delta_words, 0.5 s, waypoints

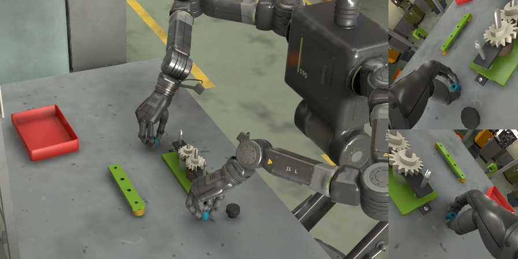R -54 1085 1517, 0 100 0, -64 0 -77, 16, tips 15 31 124, 25 61 126, 6 62 125, -10 43 56, -22 42 51. L 87 1084 1218, 0 100 0, 100 0 1, 16, tips 15 -29 124, 24 -61 126, 6 -61 126, -10 -43 56, -22 -42 51. Base. Camera 1106, 3 57 82, 100 -6 0

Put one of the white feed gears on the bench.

R up 42 away 1 open 18t500491500i499510499m500508500r500498507l500498506 L up 38 away 3 tipaway 0 open 19t500507500i500489500m500489500r500501507l500502507 B500500500
